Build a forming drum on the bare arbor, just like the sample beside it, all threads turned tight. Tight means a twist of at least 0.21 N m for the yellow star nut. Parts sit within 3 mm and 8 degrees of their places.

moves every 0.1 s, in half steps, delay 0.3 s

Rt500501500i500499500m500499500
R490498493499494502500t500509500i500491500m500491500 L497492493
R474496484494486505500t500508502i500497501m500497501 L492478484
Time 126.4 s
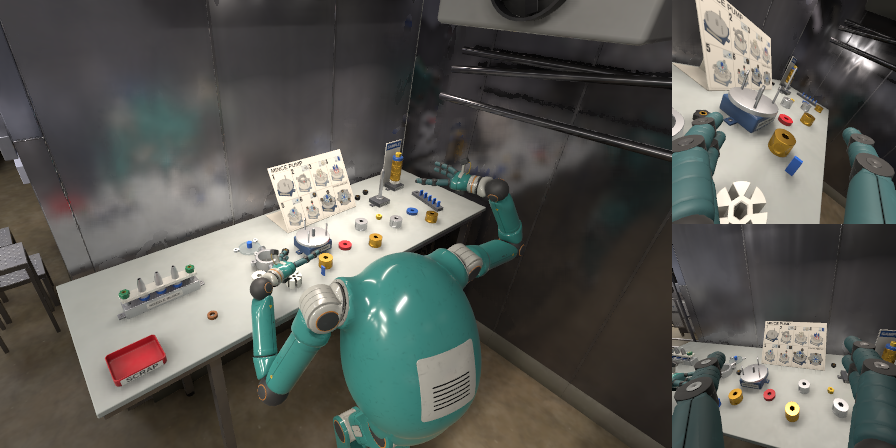C532 R589641557421508561561498580126t500425646i512574647m488574647e671700536 L476713530545507589583459461126t500575645i512426647m488426647e465758423

R456494469489474509500t500514504i500490503m500490503 L484462471
R440492453482462512500t500502499i500497499m500497499 L479446461
R432488440477454515500t500499498i500498499m500498499 L476436454
R431484431471452516500t500497497i500501498m500501498 L476432451
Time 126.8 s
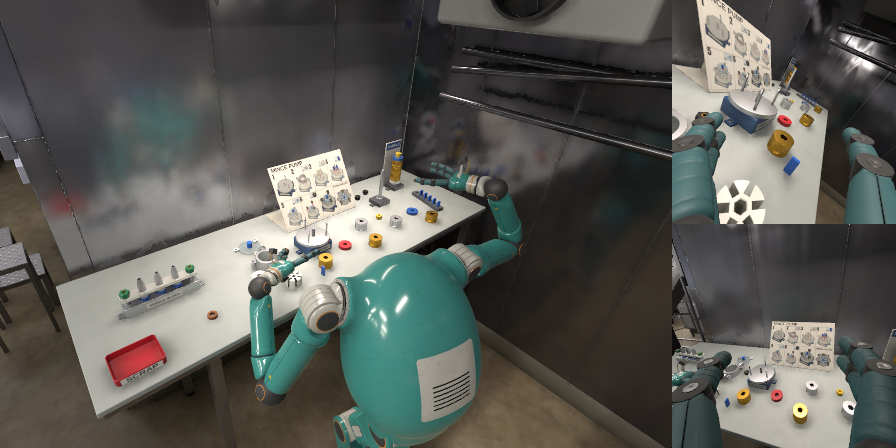C532 R584640554415507552552503585117t500434647i512568648m488568648e670699537 L474708526545507589583459461126t500575645i512426647m488426647e462757422

R436478425466448517500t500501499i500498499m500498499 L476434451
R444472421458446517500t500505501i500496501m500496501 L478440455
R452464419450444518500t500518502i500486502m500486502 L481448462
R459456419443444518500t500504500i500497500m500497500 L482458470
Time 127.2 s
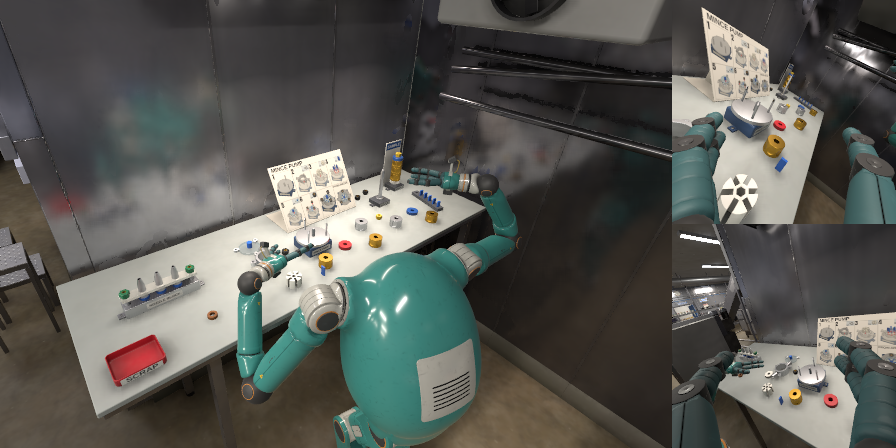C532 R569636538402503517517527595113t500435646i512564647m488564647e668695541 L469694516545507589583459462126t500575645i512426647m488426647e452750419

R465448428435444515500t500509501i500493501m500493501 L488470479
R472440443426446514500t500491498i500506498m500506498 L492478484
R478434465422452513500 L494488491
R482430484420458509500
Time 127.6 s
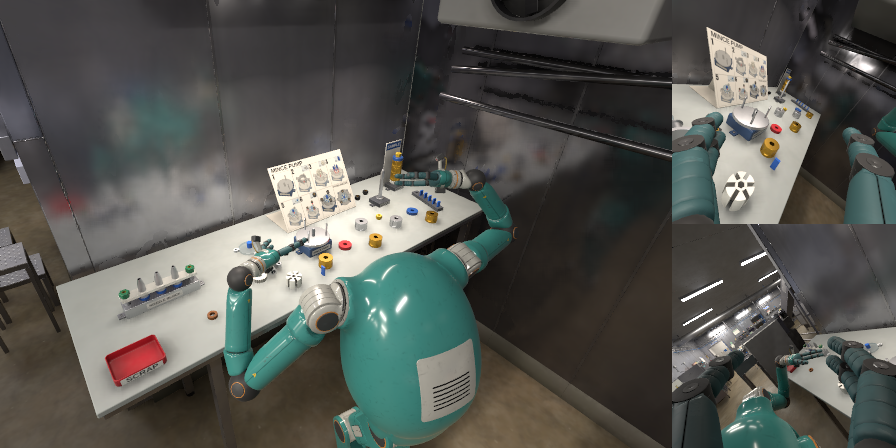C532 R561628522402491482480559578095t500445647i512556648m488556648e665690545 L466685509545507589583459461126t500575645i512426647m488426647e447745418

R478432507415462506500 L500500500
R476436527413468505500
R471444551412476503500
R467454570411482501500
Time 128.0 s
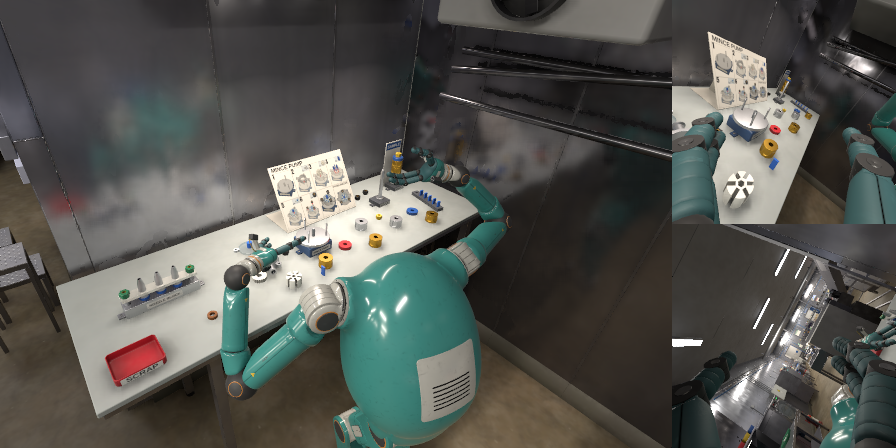C532 R555611515416463462456589512107t500437645i512561646m488561646e658682551 L465683507545507589583459461126t500575645i512426647m488426647e445743417

R466470586412488499500
R464484595415494499500
R468498597422500499500
R470512597428504498500
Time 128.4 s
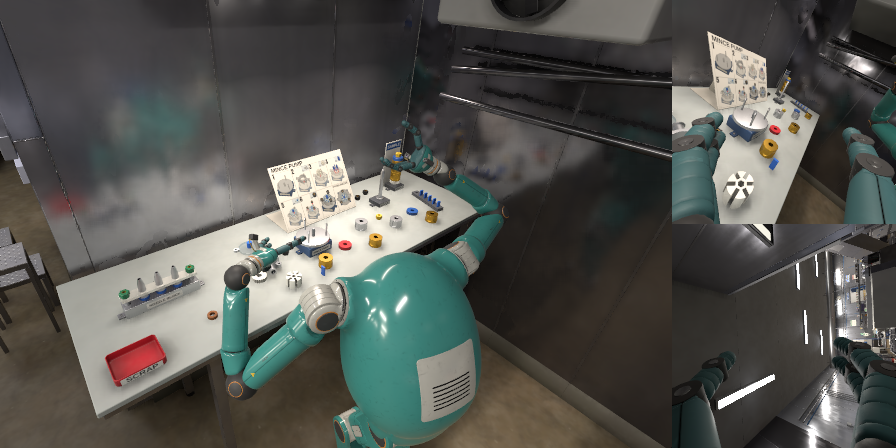C532 R548601530420443481459575448108t500437645i512562646m488562646e656676553 L465683507545507589583459461126t500575645i512426647m488426647e445743417

R473524596432506496500
R477534594436508496500
R484544592439512496500
R489550588442516495500
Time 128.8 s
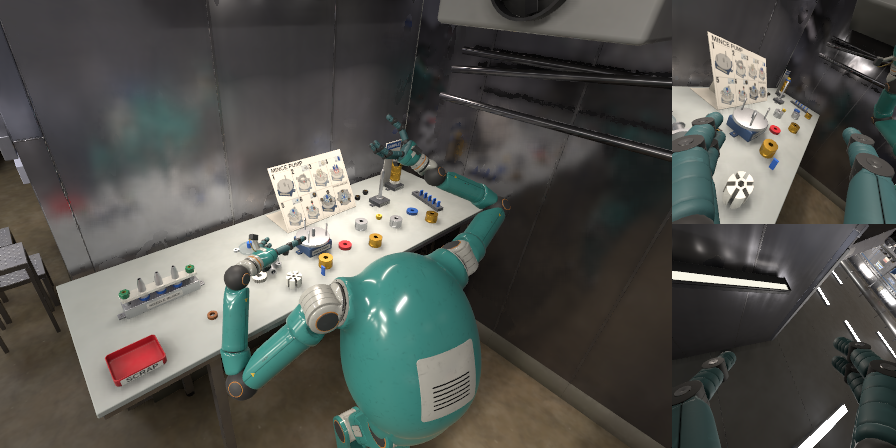C532 R541603552419444515459537417108t500437645i512562646m488562646e655668552 L465683507545507589583459461126t500575645i512426647m488426647e445743417

R496556585443518497500
R499564580445518495500
R505570575446520496500
R512572570449522496500
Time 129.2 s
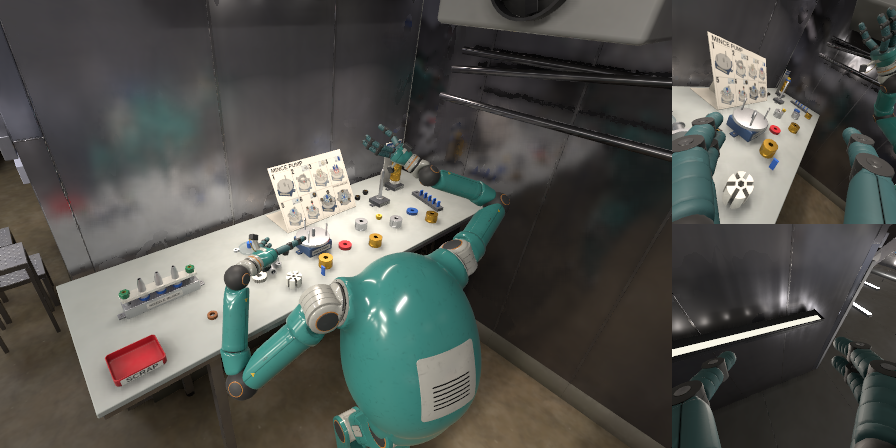C532 R538614572420460545451500413108t500437645i512562646m488562646e654666553 L465683507545507589583459461126t500575645i512426647m488426647e445743417

R520578566450524494500
R525580557453526494500
R532582552455528495500
R536582545456530493500e496496502
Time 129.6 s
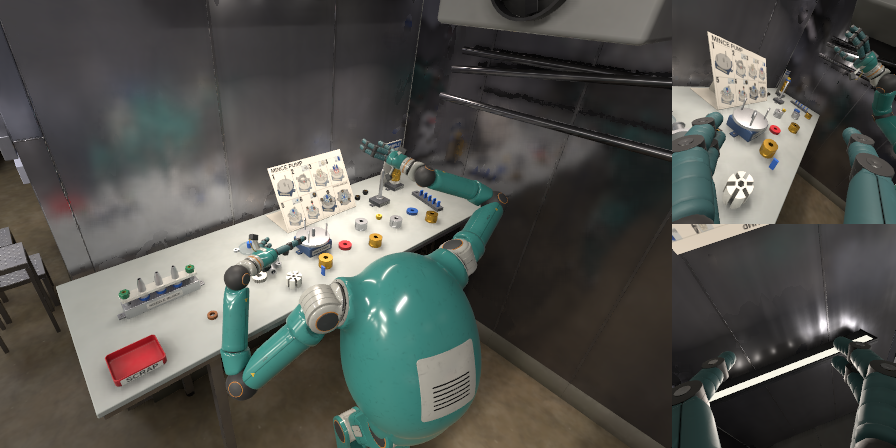C532 R540631588428485568437471428108t500437645i512562646m488562646e652666554 L465683507545507589583459461126t500575645i512426647m488426647e445743417

R543584540456530493500e498494499
R550582533459532493500e501496498
R556584525459534493500
R559580517460534491500
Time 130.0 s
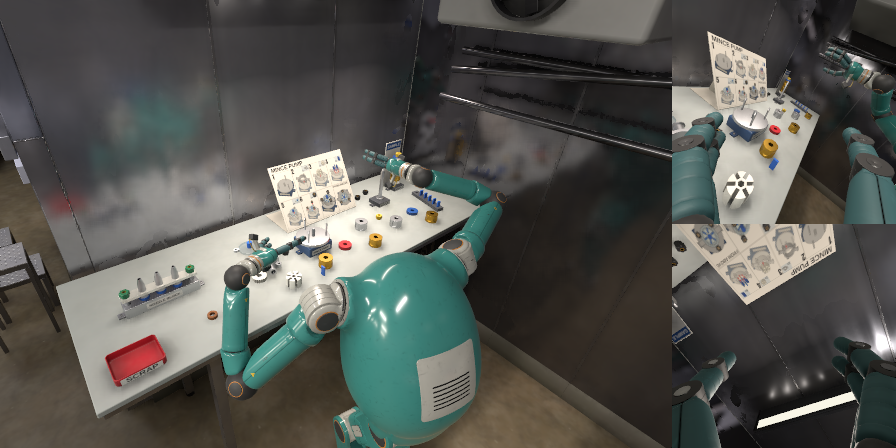C532 R547647597443510581424456452108t500437645i512562646m488562646e652666554 L465683507545507589583459461126t500575645i512426647m488426647e445743417

R562578510463534491500
R567576503464534489500
R570574495464536489500
R574570489465538487500
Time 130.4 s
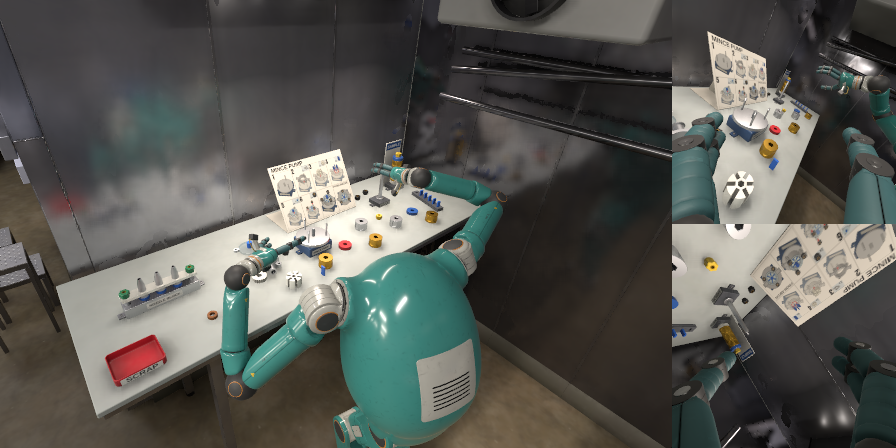C532 R560666602465539585413452486108t500437645i512562646m488562646e652665554 L465683507545507589583459461126t500575645i512426647m488426647e445743418

R576564480466538486500
R577560474466536486500
R574550469469534485500
R568540467473532486500
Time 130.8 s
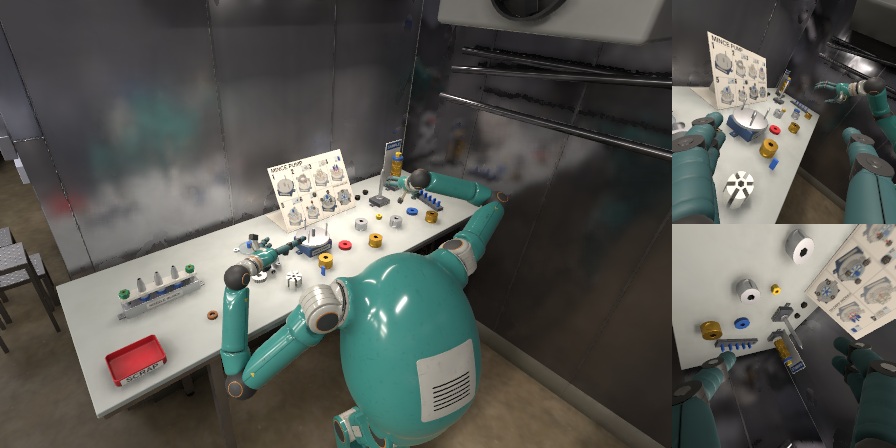C532 R578684600496565576411464526108t500437645i512562646m488562646e653665553 L465683507545507589583459461126t500575645i512426647m488426647e445744418

R555530471478526487500e505492493
R542522476481520489500e503484492
R532516479487516491500e502486494
R527512483490514493500 L500500500
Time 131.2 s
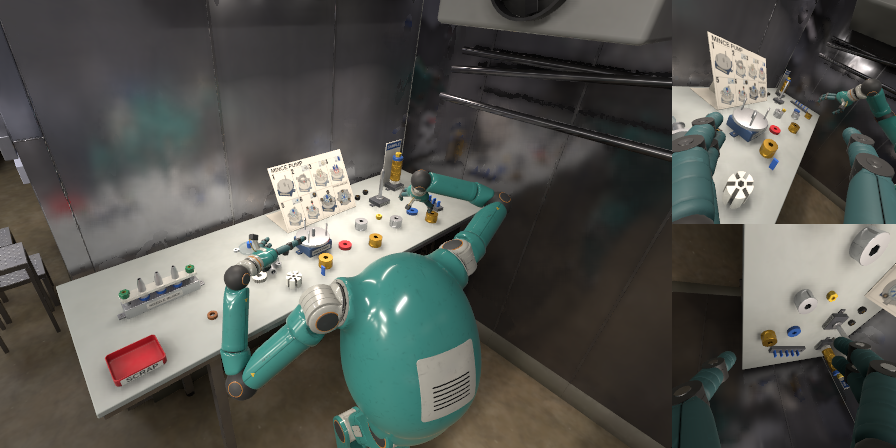C532 R592693594517577561416479550108t500437645i512562646m488562646e655665552 L465683507545507589583459461126t500575645i512426647m488426647e445744418

R517508490493508495500
R506504495497504498500
hold
hold
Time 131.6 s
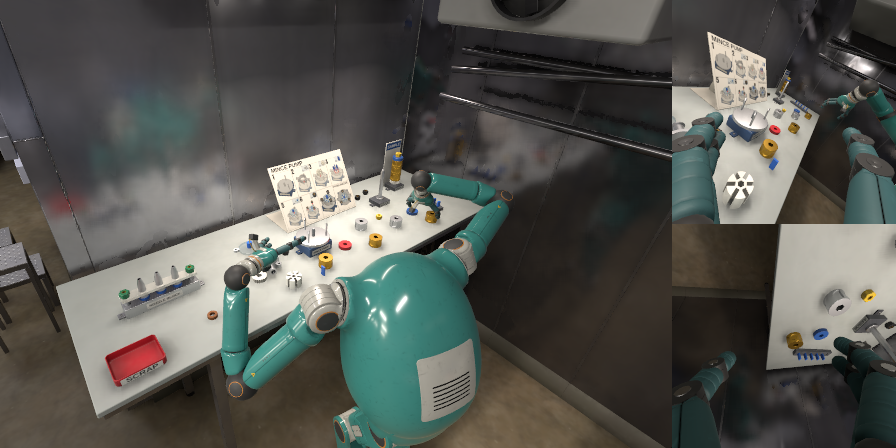C532 R600696589529581551421489561108t500437645i512562646m488562646e656663550 L465683507545507589583459461126t500575645i512426647m488426647e445743417

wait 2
B500503501
B501506503
B501509505
B501512506
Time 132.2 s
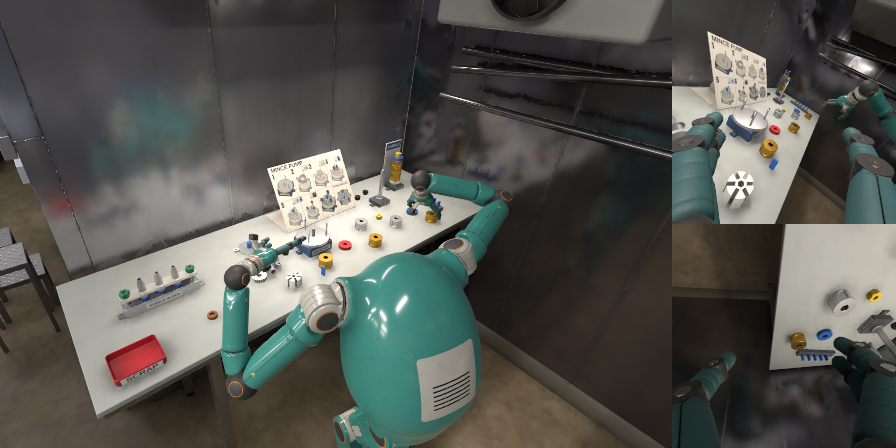C532 R600697589530581551422490562108t500437645i512562646m488562646e655663550 L465683507545507589583459461126t500575645i512426647m488426647e445743417

B501514507
B501517509
B502520510
B502522511
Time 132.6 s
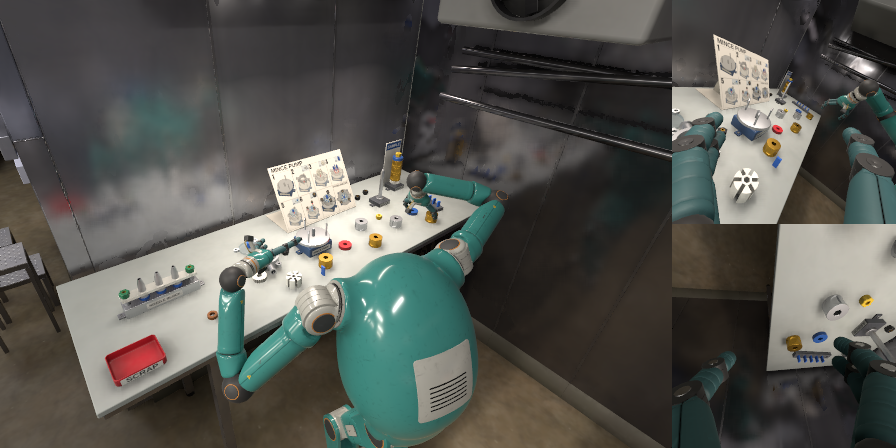C532 R594697588529581551421490560108t500437645i512562646m488562646e649663550 L460683505544507590583459463126t500575645i512426647m488426647e441743413

B502524512
B502526514
B502529515
B502531516
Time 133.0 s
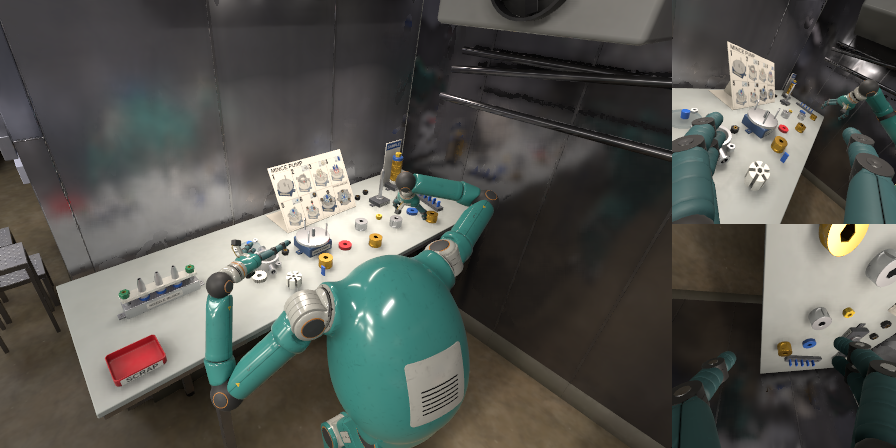C532 R581697586528581552419490558108t500437645i512562646m488562646e637663550 L450683498541507591584459465126t500575645i512426647m488426647e433743406

B503532516
B503534517
B503535518
R500500500 B503537519
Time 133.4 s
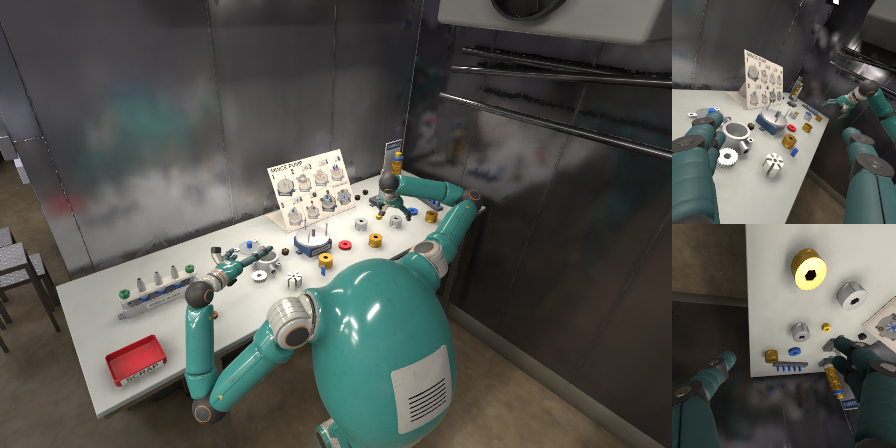C532 R563697582525581553416490554108t500437645i512562646m488562646e620663548 L436683488537507593586459469126t500575645i512426647m488426647e423743395

B503538519
B503539519
B502539520
B502539520
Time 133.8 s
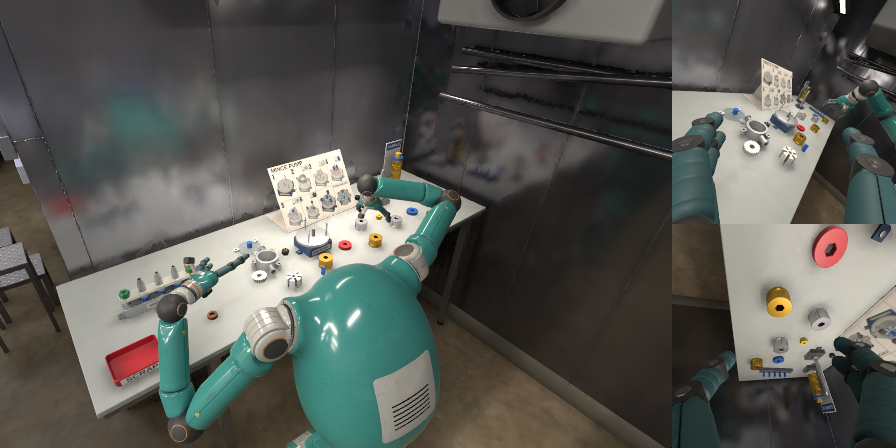C532 R541697576522581554414490549108t500437645i512562646m488562646e599663545 L419683475531507595587459474126t500575645i512426647m488426647e412743382

B503540521
B503540520
B503540520
B503539520
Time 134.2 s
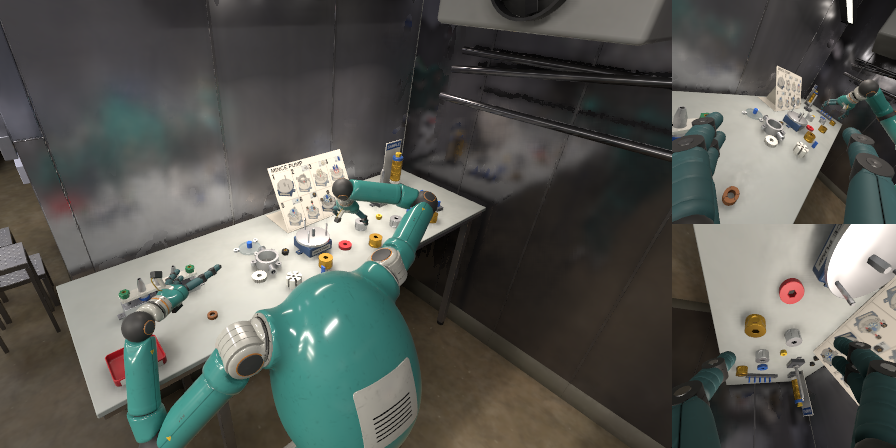C532 R518697568519581556411490544108t500437645i512562646m488562646e577663541 L402683460526507596589459479126t500575645i512426647m488426647e400743366

B503538520
B503537519
B503537519
B503536518
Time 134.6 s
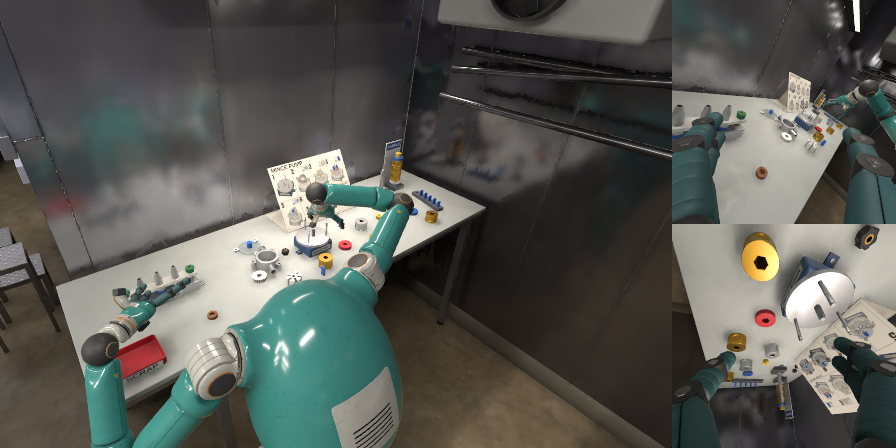C532 R494697559515581557408490539108t500437645i512562646m488562646e556663535 L386683444520507598590459485126t500575645i512426647m488426647e390743350

B503534517
B502532516
B502531516
B502529515
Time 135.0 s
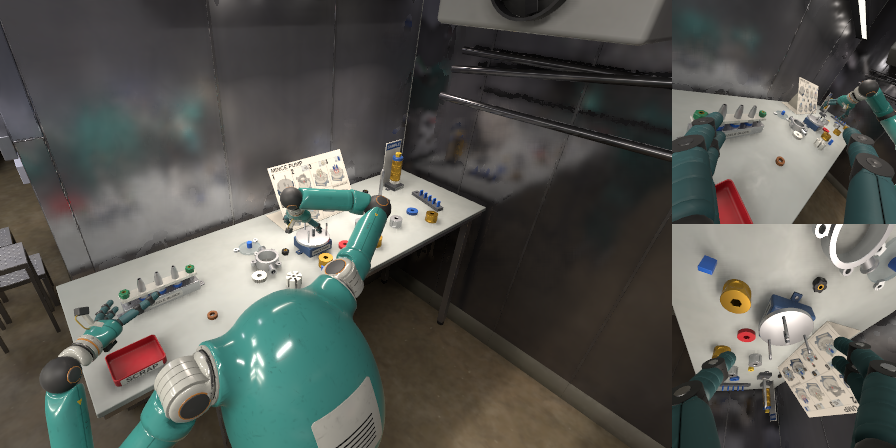C532 R473697549512581558406490533108t500437645i512562646m488562646e536663529 L371683428514507599591459490126t500575645i512426647m488426647e381743335

B502527514
B502524512
B502522511
B502519510
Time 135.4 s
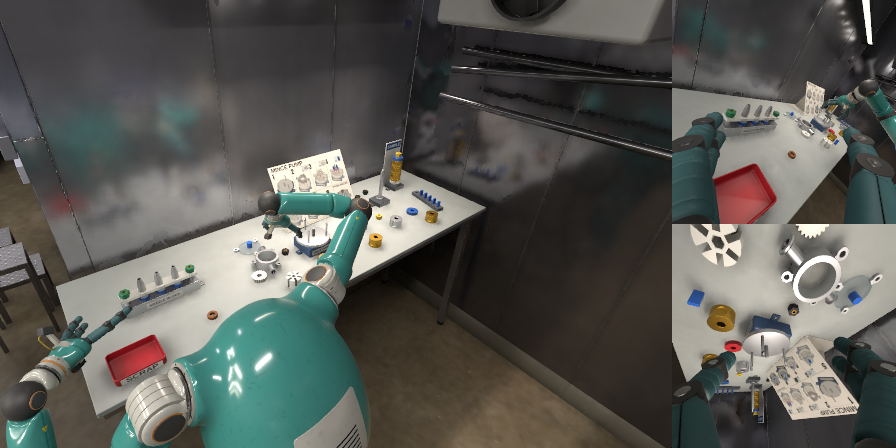C532 R456696539509581558405490529108t500437645i512562646m488562646e521663523 L360683414509507599591459494126t500575645i512426647m488426647e374743322

B502517509
B501515507
B501512506
B501509505
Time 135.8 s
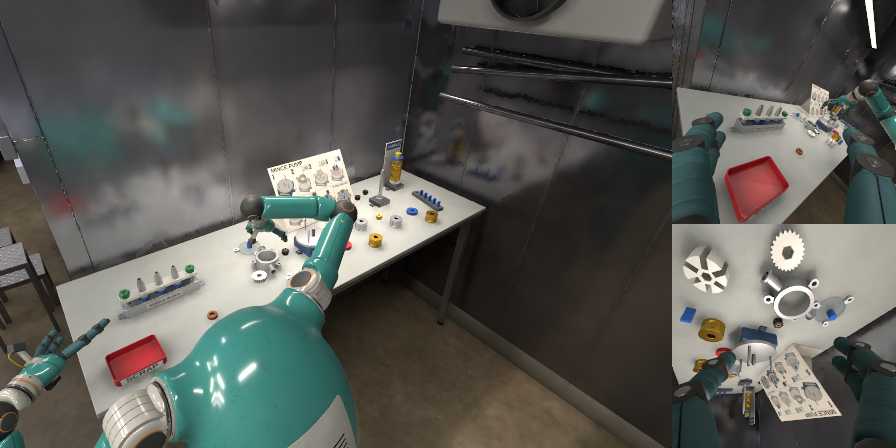C532 R446697533508581558404490526108t500437645i512562646m488562646e513663520 L354683405507507600591459497126t500575645i512426647m488426647e371743315

B501506503
hold
hold
hold
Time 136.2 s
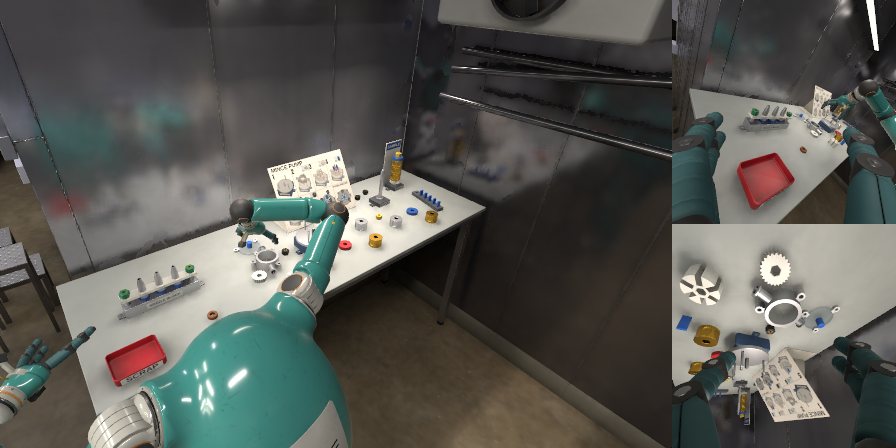C532 R439696529507581559403490524108t500437645i512562646m488562646e506663517 L349683399504507600591459499126t500575645i512426647m488426647e368743309

hold
hold
R498518499
R500540500
